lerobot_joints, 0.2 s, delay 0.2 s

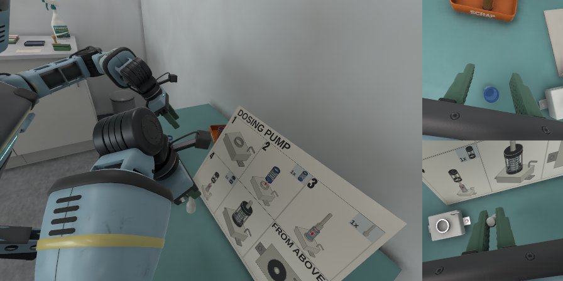R joints 125 42 -66 114 -108 96 58, 564 -171 167, 50 9 -86, 16 -99 -1, 11. L joints 136 46 -87 111 -108 78 56, 600 184 131, 54 -10 -83, -19 -98 -1, 52. Torso joints 263. Base. Camera 477 -435 515, 33 73 -60, 93 -35 9
{"right_j1.pos": 125.1, "right_j2.pos": 41.9, "right_j3.pos": -66.0, "right_j4.pos": 114.2, "right_j5.pos": -107.5, "right_j6.pos": 96.2, "right_j7.pos": 58.4, "right_grip.pos": 10, "left_j1.pos": 135.7, "left_j2.pos": 46.1, "left_j3.pos": -87.4, "left_j4.pos": 111.4, "left_j5.pos": -107.8, "left_j6.pos": 77.8, "left_j7.pos": 56.4, "left_grip.pos": 47, "t1.pos": 263.0, "forward.pos": 0.0, "left.pos": 0.0, "turn_left.pos": 0.0}

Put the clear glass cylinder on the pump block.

{"right_j1.pos": 125.0, "right_j2.pos": 41.9, "right_j3.pos": -66.1, "right_j4.pos": 114.1, "right_j5.pos": -107.6, "right_j6.pos": 96.1, "right_j7.pos": 58.4, "right_grip.pos": 0, "left_j1.pos": 134.7, "left_j2.pos": 50.4, "left_j3.pos": -88.9, "left_j4.pos": 123.0, "left_j5.pos": -109.9, "left_j6.pos": 77.7, "left_j7.pos": 62.3, "left_grip.pos": 47, "t1.pos": 264.1, "forward.pos": -0.1, "left.pos": 0.0, "turn_left.pos": 0.0}
